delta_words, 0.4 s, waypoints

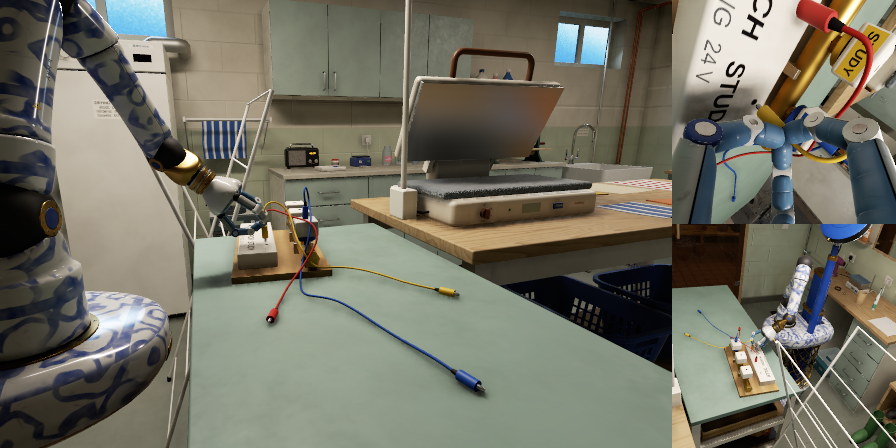R -164 199 855, 75 64 18, 63 -77 13, 1, tips 0 -8 130, 9 3 133, -8 3 133. Base. Camera 298, 0 23 97, 100 1 0

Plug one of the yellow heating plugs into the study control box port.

R right 2 down 7 near 1 tipaway 0 close 1t500504498i489496491m512495491 B500500500
